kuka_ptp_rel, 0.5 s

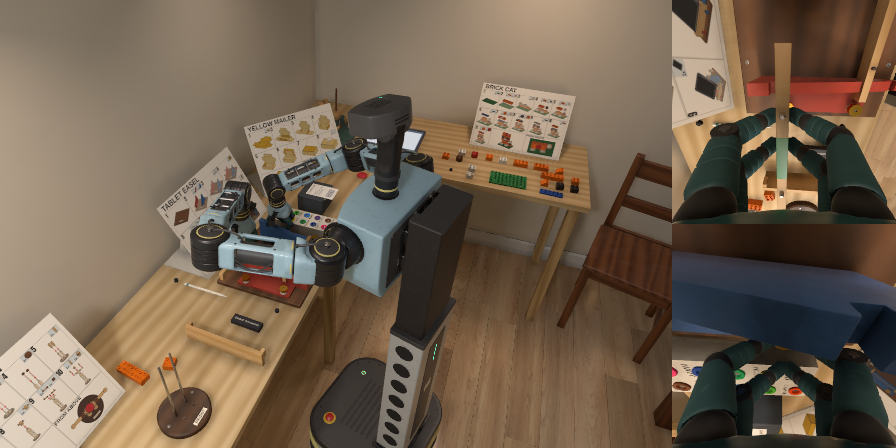R joints 77 21 -99 72 68 -82 36, 549 -146 50, 10 -25 -96, 94 35 0, 19, tips 19 -16 129, 19 20 130, -19 5 130, -19 -4 130. L joints 96 35 -104 99 91 -79 78, 484 119 162, 4 1 -100, -97 -26 -4, 5, tips 20 9 130, 19 -12 131, -19 -12 130, -19 9 130. Torso joints 712. Base. Camera -407 903 1212, 43 -64 -64, -82 -57 1

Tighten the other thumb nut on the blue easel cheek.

R: PTP_REL {A1 1.08, A2 1.99, A3 -1.76, A4 3.45, A5 -1.00, A6 3.84, A7 -12.58}
R: GRIP(4.1)
R: SET_thumb({thumb_x -0.6, thumb_y 0.5, thumb_z 1.1})
L: PTP_REL {A1 0.02, A2 0.03, A3 0.00, A4 0.05, A5 0.00, A6 -0.01, A7 0.03}
L: GRIP(0.0)
